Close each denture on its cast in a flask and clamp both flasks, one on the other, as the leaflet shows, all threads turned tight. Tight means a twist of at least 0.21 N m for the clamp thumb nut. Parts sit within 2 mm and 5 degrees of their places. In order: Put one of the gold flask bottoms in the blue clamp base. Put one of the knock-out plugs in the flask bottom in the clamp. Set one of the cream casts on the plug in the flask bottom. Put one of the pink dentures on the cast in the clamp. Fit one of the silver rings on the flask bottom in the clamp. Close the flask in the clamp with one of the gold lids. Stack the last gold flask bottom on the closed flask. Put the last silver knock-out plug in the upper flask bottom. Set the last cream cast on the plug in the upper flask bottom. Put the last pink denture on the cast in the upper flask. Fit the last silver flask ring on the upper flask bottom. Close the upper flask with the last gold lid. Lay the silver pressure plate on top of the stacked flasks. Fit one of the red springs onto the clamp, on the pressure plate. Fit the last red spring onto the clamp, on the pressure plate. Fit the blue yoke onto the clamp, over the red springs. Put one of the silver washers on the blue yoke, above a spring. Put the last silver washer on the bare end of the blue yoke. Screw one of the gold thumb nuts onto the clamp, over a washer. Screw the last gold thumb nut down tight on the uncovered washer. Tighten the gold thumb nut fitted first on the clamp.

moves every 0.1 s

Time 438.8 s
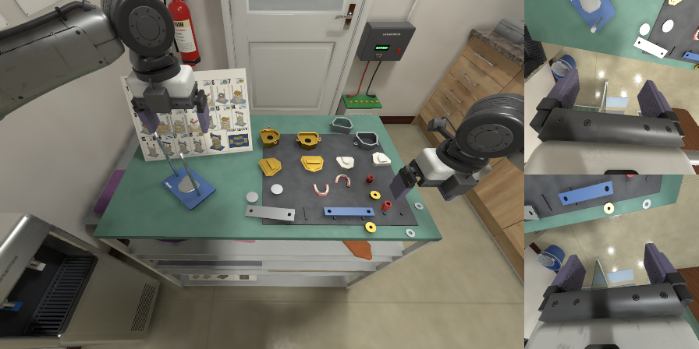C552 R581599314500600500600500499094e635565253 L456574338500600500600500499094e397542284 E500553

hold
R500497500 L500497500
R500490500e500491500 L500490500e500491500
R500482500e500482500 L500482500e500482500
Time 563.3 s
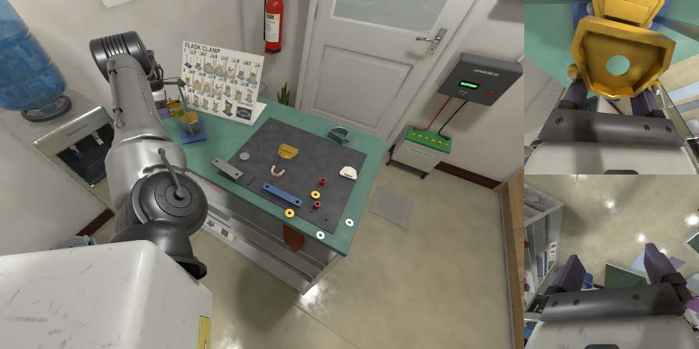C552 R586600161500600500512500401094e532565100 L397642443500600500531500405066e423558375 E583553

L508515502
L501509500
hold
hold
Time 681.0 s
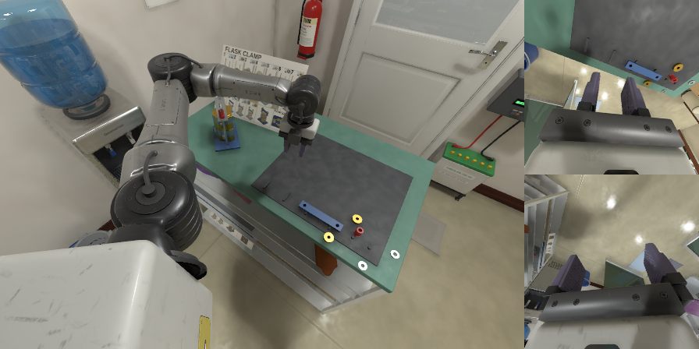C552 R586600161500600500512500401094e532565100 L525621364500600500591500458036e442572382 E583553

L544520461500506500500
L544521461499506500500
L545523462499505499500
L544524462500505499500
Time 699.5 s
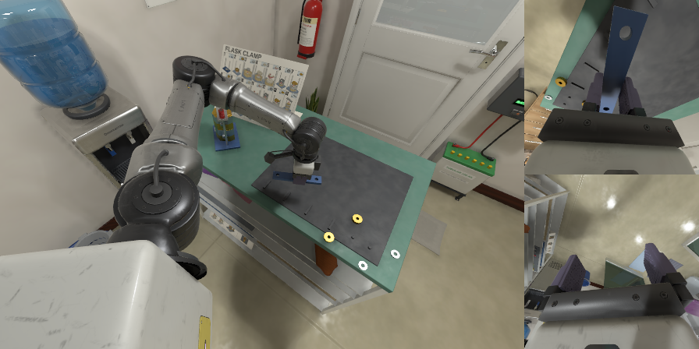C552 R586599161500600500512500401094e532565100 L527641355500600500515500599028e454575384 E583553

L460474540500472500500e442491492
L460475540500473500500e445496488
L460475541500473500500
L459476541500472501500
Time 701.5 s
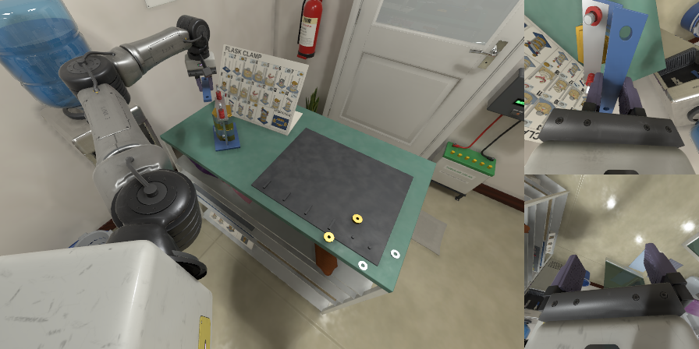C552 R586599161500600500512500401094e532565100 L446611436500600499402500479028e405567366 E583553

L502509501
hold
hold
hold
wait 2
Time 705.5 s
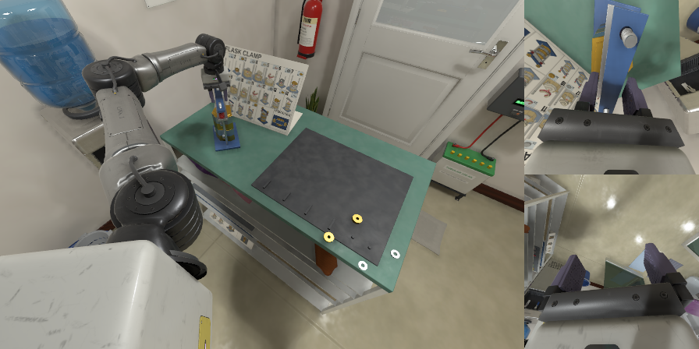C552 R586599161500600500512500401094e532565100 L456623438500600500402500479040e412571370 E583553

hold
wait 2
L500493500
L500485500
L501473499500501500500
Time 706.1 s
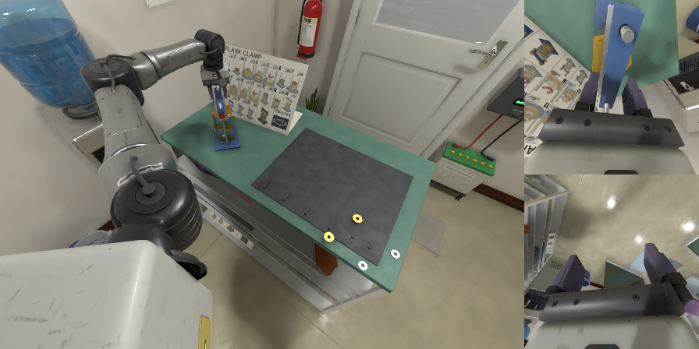C552 R586599161500600500512500401094e532565100 L456618438500600500402500479040e411570370 E583553

L504466496500504500500e499494499
L514472483500514500500
L526484468500525500500
L534497458500533500500
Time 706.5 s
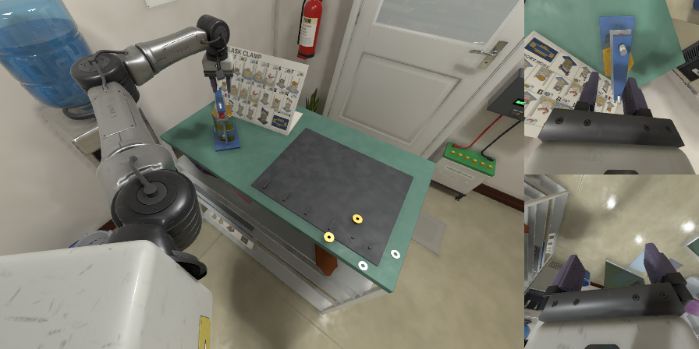C552 R586600161500600500512500401094e532565100 L462608431500600500400500499040e409567369 E583553

L537506455500536500500e495504497
L539510454499537500500e498506499
L540512452499538500500e504505503
L540513452499539499500e507505505
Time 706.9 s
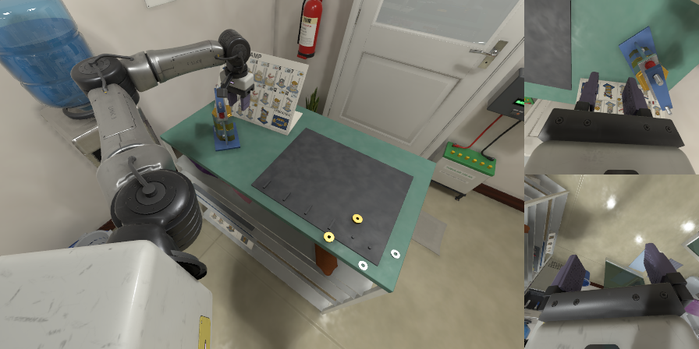C552 R586599161500600500512500401094e532565100 L480612409500600501418499558040e409568368 E583553

L539513452499539499500
L539513452500538500500
L539513453500538500500
L540514453499538500500e525504514
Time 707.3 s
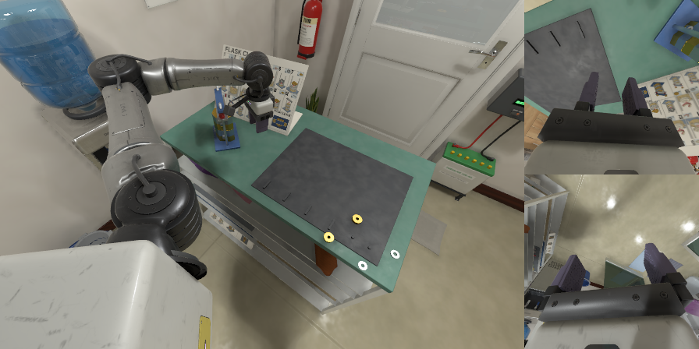C552 R586600161500600500512500401094e532565100 L497618389500600501462499593040e415569372 E583553

L539514452499538500500e529506515
L539515452499538500500e534505516
L539515453499537500500e540506517
L539515454499537500500
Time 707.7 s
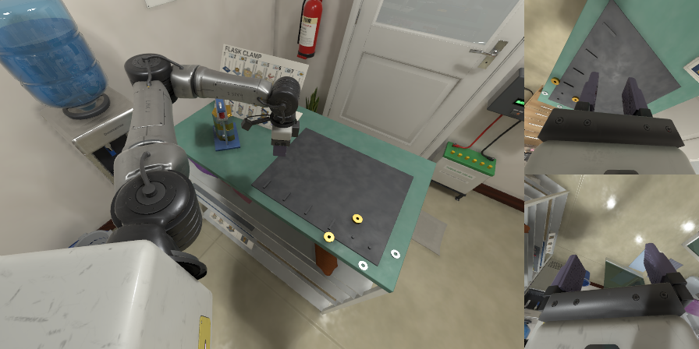C552 R586600161500600500512500401094e532565100 L513624368500600500518500598040e430572379 E583553

L538515454500537499500
L537517454500537500500
L538517454500537500500
L538517454499537500500
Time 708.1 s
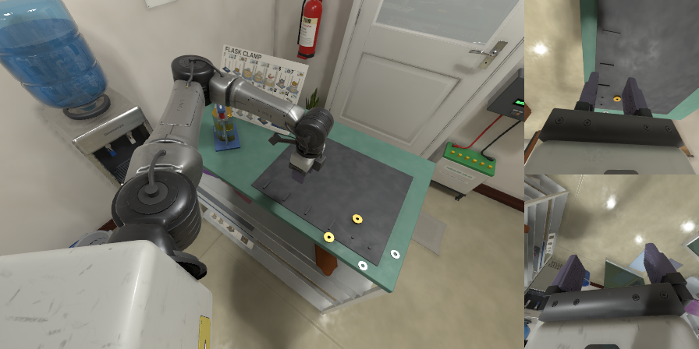C552 R586600161500600500512500401094e532565100 L530632348500600501568500573040e454574384 E583553

L537517454499536500500
L537518455500536499500
L538519455500536499500
L538519455500536500500
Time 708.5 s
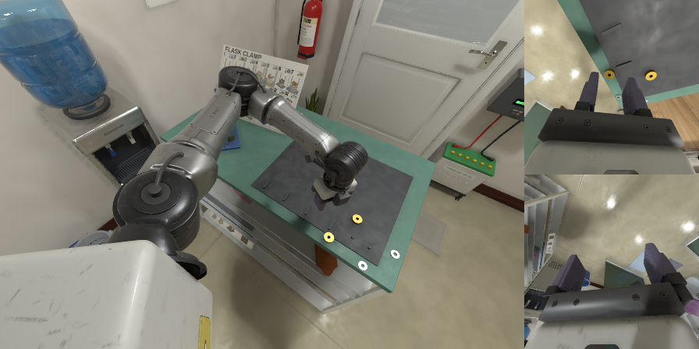C552 R586600161500600500512500401094e532565100 L544639331500600500594500534040e481580381 E583553

L537519455499536500500e560512480
L536519455499536500500
L536518457500535499500
L533518459500532499500
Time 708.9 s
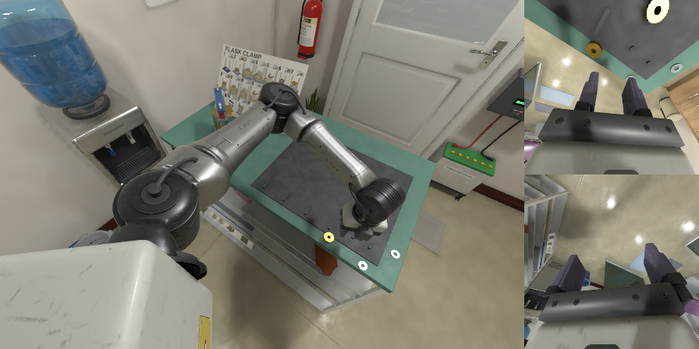C552 R586599161500600500512500401094e532565100 L562648309500600500597500474040e506586371 E583553

L531519462500530500500
L527521468500526500500
L522521474500522499500
L513518484500513499500
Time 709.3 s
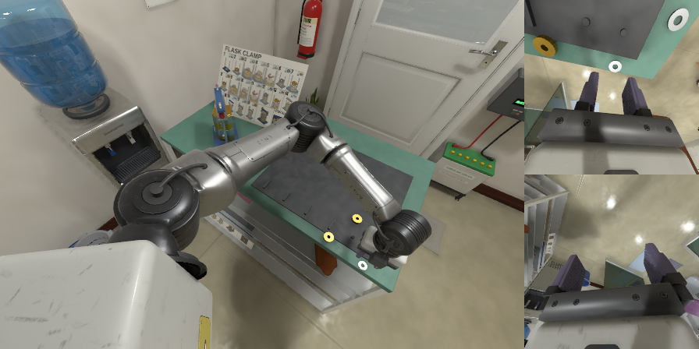C552 R586599161500600500512500401094e532565100 L572656296500600500581500441040e522591359 E583553

L505515494500505500500
L501509499
hold
hold
hold
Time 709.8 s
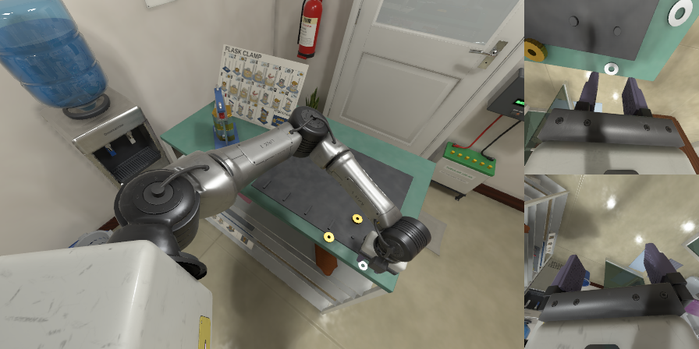C552 R586599161500600500512500401094e532565100 L573660295500600500580500440040e524593356 E583553

hold
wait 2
L500506500
L500512500
L499519500
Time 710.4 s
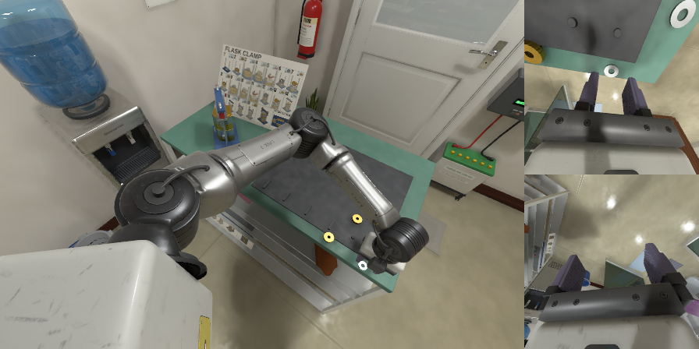C552 R586599161500600500512500401094e532565100 L573662295500600500580500440040e524595356 E583553

L500522500
L500520500
L500515500
hold
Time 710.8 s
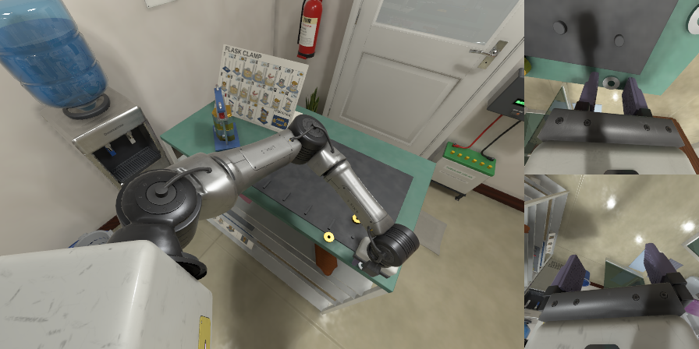C552 R586599161500600500512500401094e532565100 L573670295500600500580500440040e524599355 E583553

L500502500
L500500501500501500460
hold
hold
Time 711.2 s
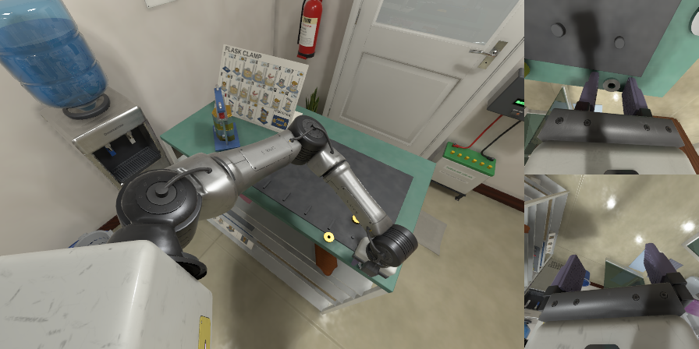C552 R586599161500600500512500401094e532565100 L573671295500600500579500439039e523599355 E583553

hold
hold
hold
hold
hold
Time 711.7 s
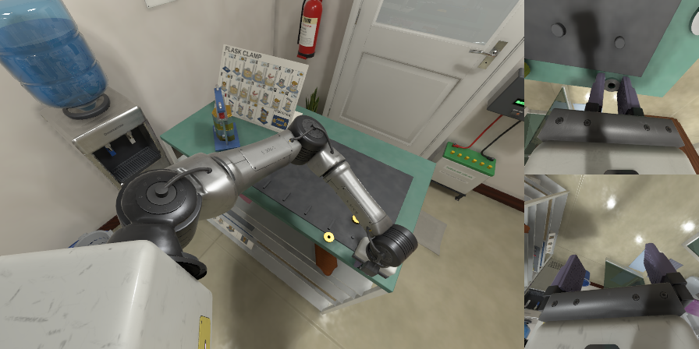C552 R586599161500600500512500401094e532565100 L573671295500600500579500439023e523599355 E583553

L500493500e501493502
L499484500
L496472505500499500500
L490464512
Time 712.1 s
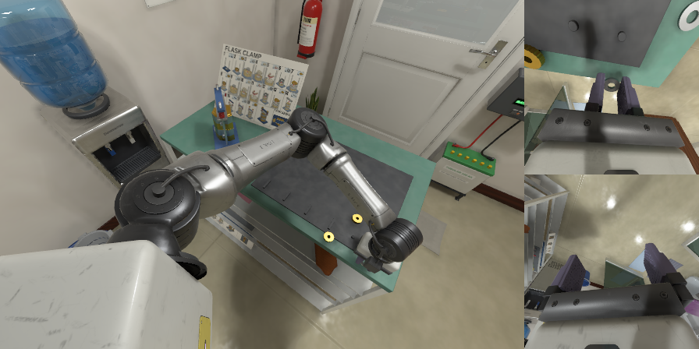C552 R586599161500600500512500401094e532565100 L572664296500600500580500440023e523595357 E583553

L481463522500499500500
L473467530500498500500
L467472536500497501500
L464475539500497501500
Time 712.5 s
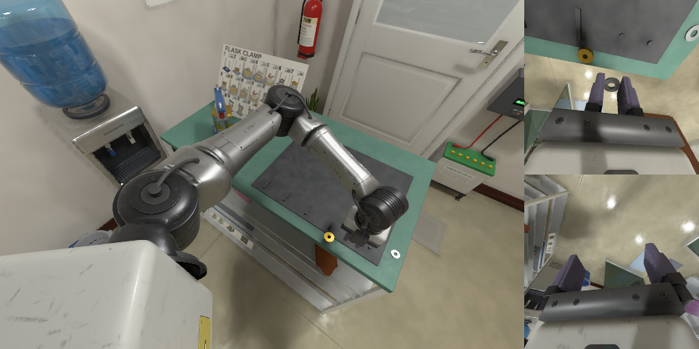C552 R586599161500600500512500401094e532565100 L560648310500600500582500442023e510586369 E583553

L461478542500497500500
L460480544500497500500
L459481545500497501500
L460481545500497501500
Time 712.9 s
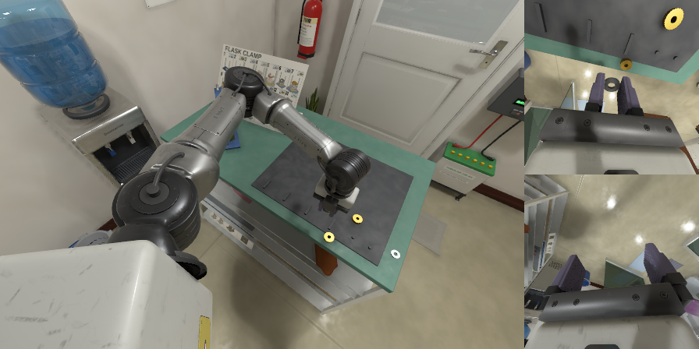C552 R586599161500600500512500401094e532565100 L542639329500600500584500446023e485580380 E583553

L459481545
L459482545500497500500
L459483545500497500500
L459483546500497501500
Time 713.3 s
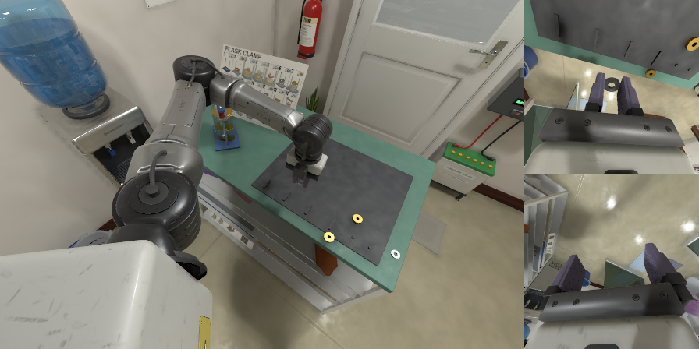C552 R586599161500600500512500401094e532565100 L525631348501600500586499449023e455575384 E583553

L459483546500497501500e437493491
L459484546500497500500e440497487
L459485545500497500500e445498483
L459486545501497501500e451496482
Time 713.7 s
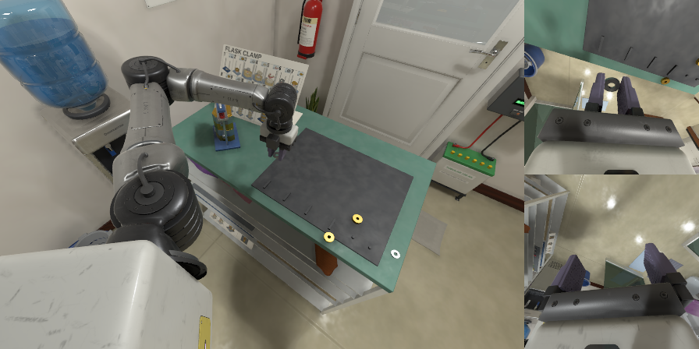C552 R586599161500600500512500401094e532565100 L509625366501600499588499453023e428572378 E583553

L459486546501497501500e457498481
L459486546500497500500
L458488546500497500500
L458488546501497500500e471498482
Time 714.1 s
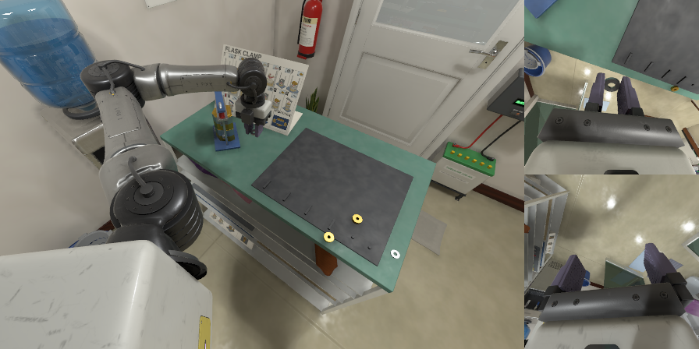C552 R586600161500600500512500401094e532565100 L489619388500600499590499457023e411571370 E583553

L459489546501497500500e478501485
L459489546500497500500e482499487
L460489544500497501500e488498491
L463490542501497501500e494497495
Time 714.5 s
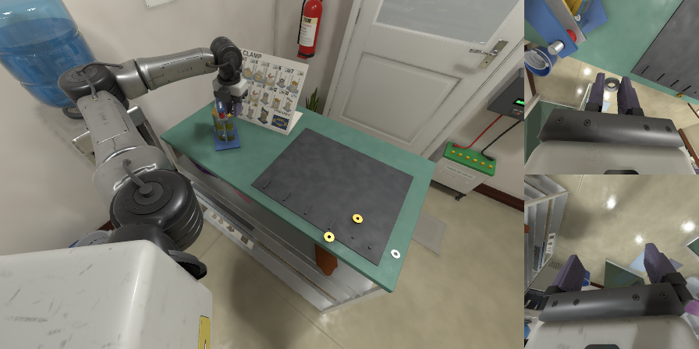C552 R586599161500600500512500401094e532565100 L471614408500600499592499461023e403571364 E583553

L467492538501497501500e495497496
L470494534e500499500
L479498524501498500500
L489503514
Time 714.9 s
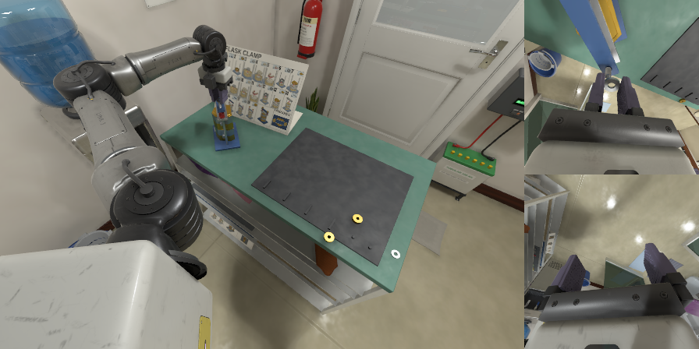C552 R586599161500600500512500401094e532565100 L460611420500600499593499464023e402570363 E583553

L496503506
hold
hold
hold
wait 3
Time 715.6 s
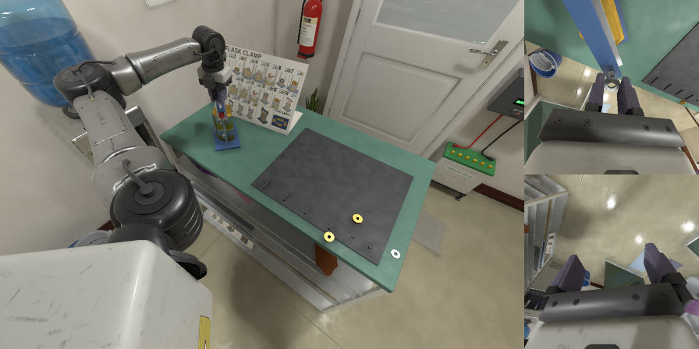C552 R586599161500600500512500401094e532564100 L459612421500600500593500464023e402570363 E583553

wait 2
L500502501
L500504501
L500506500
L500507500
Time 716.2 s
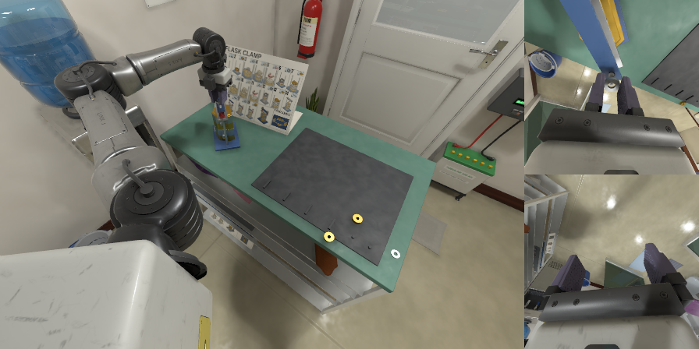C552 R586599161500600500512500401094e532565100 L459614421500600500593500464023e402570363 E583553

L500510500
L500512500
L500512500
L500509500
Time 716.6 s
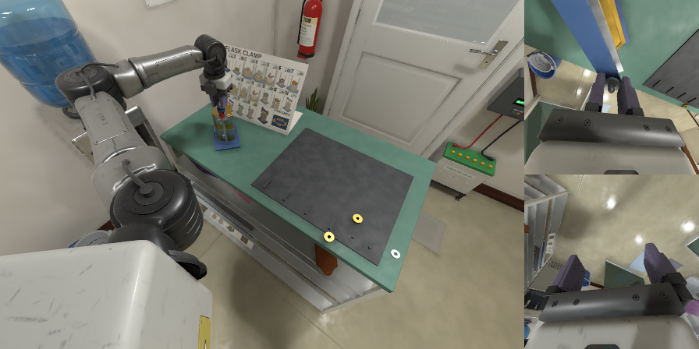C552 R586599161500600500512500401094e532565100 L459619421500600500593500464023e402571363 E583553

L500505500
hold
hold
L500500500500500500515
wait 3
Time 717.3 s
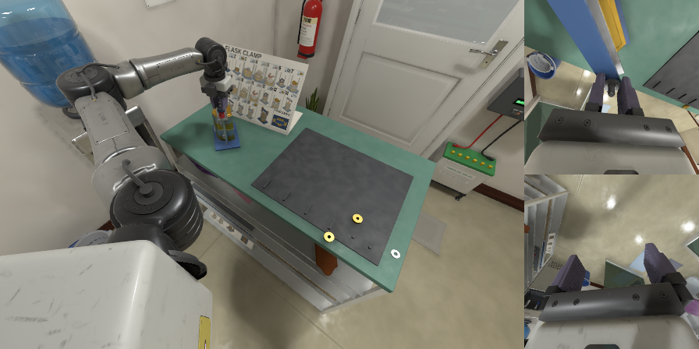C552 R586599161500600500512500401094e532565100 L459620422500600500593500464023e402571363 E583553

hold
hold
hold
hold
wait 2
